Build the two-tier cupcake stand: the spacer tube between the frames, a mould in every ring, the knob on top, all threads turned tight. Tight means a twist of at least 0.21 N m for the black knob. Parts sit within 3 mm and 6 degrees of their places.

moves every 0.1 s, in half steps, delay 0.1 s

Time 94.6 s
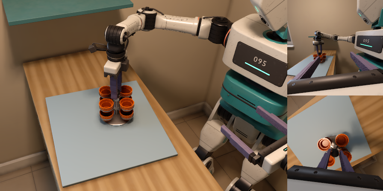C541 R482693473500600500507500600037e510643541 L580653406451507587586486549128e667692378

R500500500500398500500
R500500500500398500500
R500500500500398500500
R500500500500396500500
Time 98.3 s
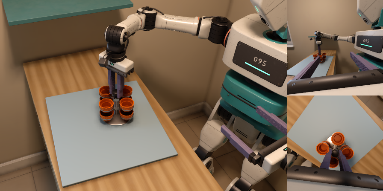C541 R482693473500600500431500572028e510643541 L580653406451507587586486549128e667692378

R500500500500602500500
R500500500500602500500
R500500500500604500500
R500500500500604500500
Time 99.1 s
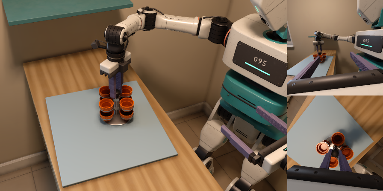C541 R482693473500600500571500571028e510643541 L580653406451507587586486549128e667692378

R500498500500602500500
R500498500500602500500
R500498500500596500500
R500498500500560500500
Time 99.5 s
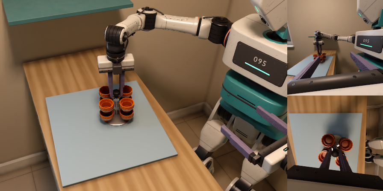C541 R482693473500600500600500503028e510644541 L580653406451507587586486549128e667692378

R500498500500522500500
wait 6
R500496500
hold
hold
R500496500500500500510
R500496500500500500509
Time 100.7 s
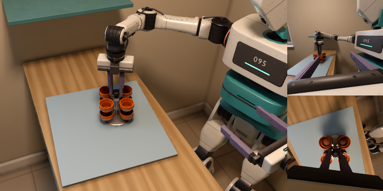C541 R482693473500600500600500494028e510644541 L580653406451507587586486549128e667692378

hold
hold
R500502500500476500500
R500502500500436500500
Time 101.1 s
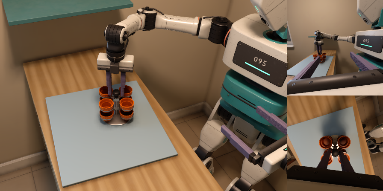C541 R482692473500600500600500496037e510644541 L580653406451507587586486549128e667692378

R500502500500408500500e501496502
R500500500500398500500
R500500500500398500500
R502500499500398500500
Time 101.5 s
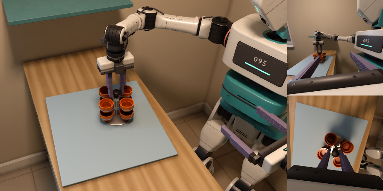C541 R482693473500600500580500559037e510643541 L580653406451507587586486549128e667692378

R500500500500398500500
R500500500500398500500
R500500500498398501500
R500500500498396501500
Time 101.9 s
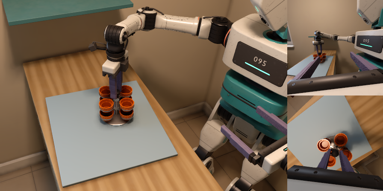C541 R482693473500600500517500599037e510644541 L580653406451507587586486549128e667692378

R501500502500396500500e501494502
R500500500501398502500
R500500500500398500500
R500500500500398500500
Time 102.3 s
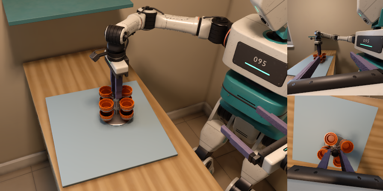C541 R482693473500600500443500582037e510643541 L580653406451507587586486549128e667692378

R500500500500398500500
R500500500500398500500
R500500500500398500500
R500500500500398500500
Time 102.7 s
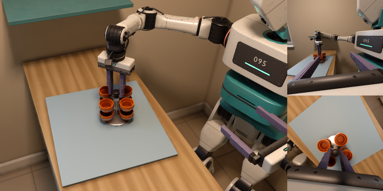C541 R482693473500600500402500519037e510644541 L580653406451507587586486549128e667692378

R500500500500398500500
R500500500500396500500
R500500500500396500500e501492502
R500500500500398500500
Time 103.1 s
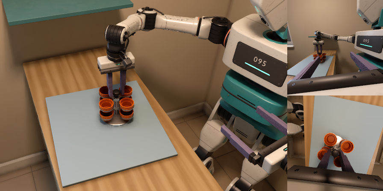C541 R482693473500600500412500453037e510644541 L580653406451507587586486549128e667692378

R500500500500398500500
R500500500500398500500
R500500500500420500500
R500500500500462500500
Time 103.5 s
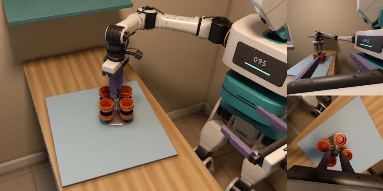C541 R482693473500600500469500405037e510643541 L580653406451507587586486549128e667692378

hold
hold
R500500500500500500463
hold
hold
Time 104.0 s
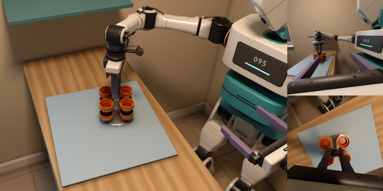C541 R482693473500600500486500401037e510643541 L580653406451507587586486549128e667692378

hold
hold
hold
R500500500502524499500
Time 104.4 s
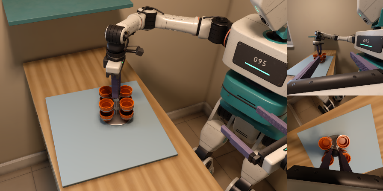C541 R482693473500600500486500401028e510643541 L580653406451507587586486549128e667692378

R500500500502564499500
R500500500500592500500
R500500500500602500500
R500500500500602500500
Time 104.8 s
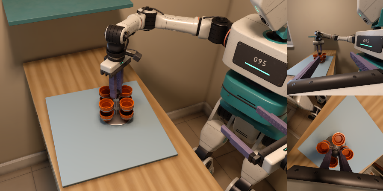C541 R482693473500600500432500427028e510644541 L580653406451507587586486549128e667692378

R500500500500602500500
R500500500500604500500e501494502
R500500500500604500500
R500500500500602500500
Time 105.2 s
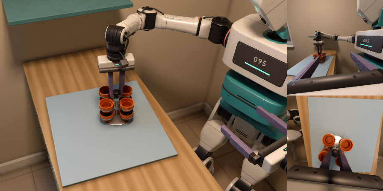C541 R482693473500600500400500495028e510643541 L580653406451507587586486549128e667692378

R500498500500602500500
R500498500500604500500
R500498500500604500500
R500498500500602500500
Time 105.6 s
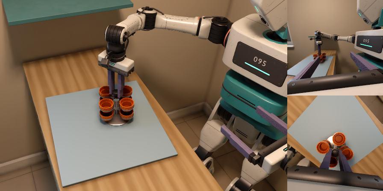C541 R482693473500600500425500566028e510644541 L580653406451507587586486549128e667692378

R500498500500602500500
R500498500500604500500
R500498500500604500500e502492503
R500498500500602500500
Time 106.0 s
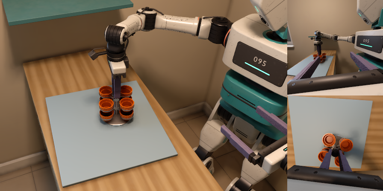C541 R482693473500600500483500599028e510644541 L580653406451507587586486549128e667692378

R500498500500602500500
R500498500500602500500
R502498499500604500500
R502498499500604500500
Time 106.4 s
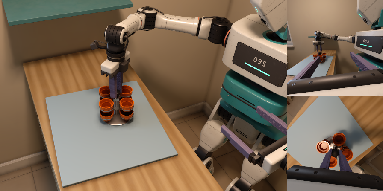C541 R482693473500600500556500583028e510643541 L580653406451507587586486549128e667692377

R500498500500602500500
R500498500500602500500
R500498500500604500500
R500498500500580500500
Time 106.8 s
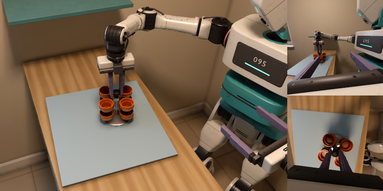C541 R482693473500600500600500510028e510644541 L580653406451507587586486549128e667692377

R500498500500538500500
hold
hold
R500498500500500500510
R500498500500500500509
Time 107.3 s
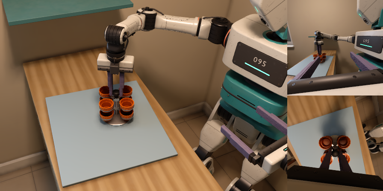C541 R482693473500600500600500493028e510644541 L580653406451507587586486549128e667692377

hold
hold
R500500500500492500500
R500500500500456500500
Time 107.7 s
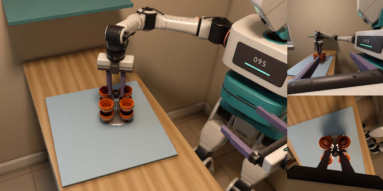C541 R482693473500600500600500495037e510644541 L580653406451507587586486549128e667692377

R500500500500420500500e500496500
R500502500500402500500
R500502500500398500500
R500500500500396500500
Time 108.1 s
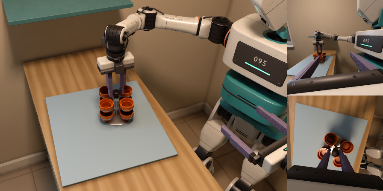C541 R482693473500600500581500558037e510643541 L580653406451507587586486549128e667692378

R500500500500396500500
R500500500500398500500
R500500500500398500500
R500500500500398500500e502492503
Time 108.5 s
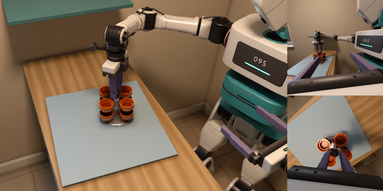C541 R482693473500600500517500599037e510644540 L580653406451507587586486549128e667692378

R500500500498398501500
R500498500498398501500
R500500500500396500500
R500502500500396500500
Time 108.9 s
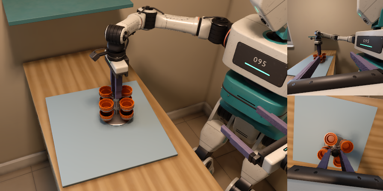C541 R482693473500600500443500582037e510643541 L580653406451507587586486549128e667692377

R500500500500398500500
R500500500500398500500
R502500499500398500500
R500500500500398500500
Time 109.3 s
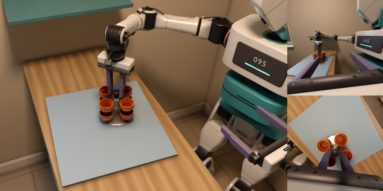C541 R482693473500600500402500519037e510644541 L580653406451507587586486549128e667692377

R500498500500396500500
R500500500500396500500
R500500500500398500500e501492502
R500500500500398500500
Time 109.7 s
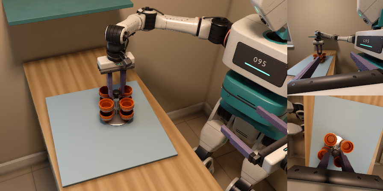C541 R482693473500600500416500445037e510643541 L580653406451507587586486549128e667692377

R500498500500398500500
R500502500500398500500
R500502500500404500500
R500500500500440500500
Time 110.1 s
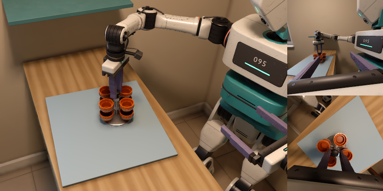C541 R482693473500600500468500405037e510643541 L580653406451507587586486549128e667692377

R500498500500478500500
hold
R500500500500500500463
hold
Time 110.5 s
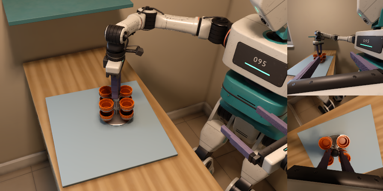C541 R482693473500600500486500401037e510643541 L580653406451507587586486549128e667692377

hold
hold
R500500500500508500500
R500500500500544500500
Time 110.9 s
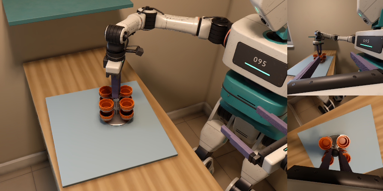C541 R482693473500600500484500401028e510643541 L580653406451507587586486549128e667692377

R500500500500582500500
R500500500500600500500
R500500500500602500500
R500500500500602500500
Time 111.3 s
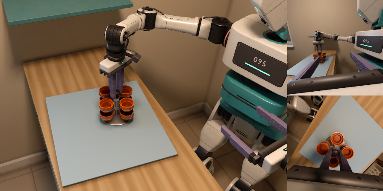C541 R482693473500600500432500427028e510644541 L580653406451507587586486549128e667692377

R500500500500602500500e501492502
R500500500500604500500
R500500500500604500500
R500500500500602500500
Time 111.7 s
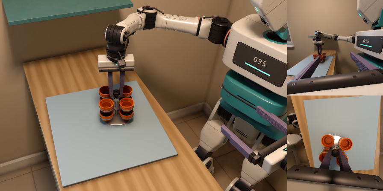C541 R482693473500600500400500505028e510643541 L580653406451507587586486549128e667692377

R500500500500602500500
R500500500500604500500
R500500500500604500500
R500500500500602500500
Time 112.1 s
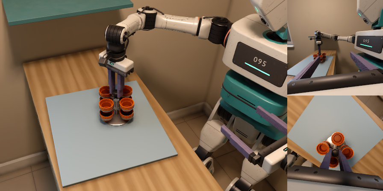C541 R482693473500600500425500566028e510643541 L580653406451507587586486549128e667692377

R500500500500602500500
R500500500500602500500
R500500500500604500500
R500500500500604500500e501494502
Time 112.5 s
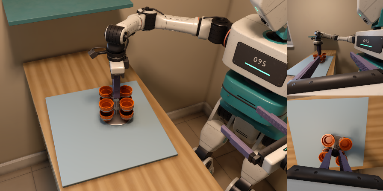C541 R482693473500600500502500600028e510644541 L580653406451507587586486549128e667692377

R500500500500602500500
R500500500500602500500
R500500500500604500500
R500500500500604500500
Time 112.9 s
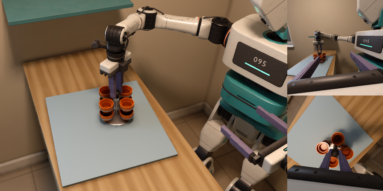C541 R482693473500600500571500570028e510643541 L580653406451507587586486549128e667692377

R500500500500602500500
R500500500500602500500
R500500500500596500500
R500498500500560500500
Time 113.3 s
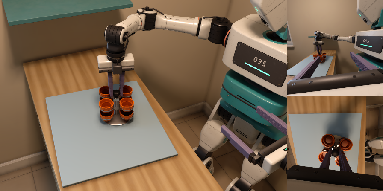C541 R482693473500600500600500502028e510644541 L580653406451507587586486549128e667692377

R500498500500522500500
hold
hold
R500498500500500500510
R500498500500500500509
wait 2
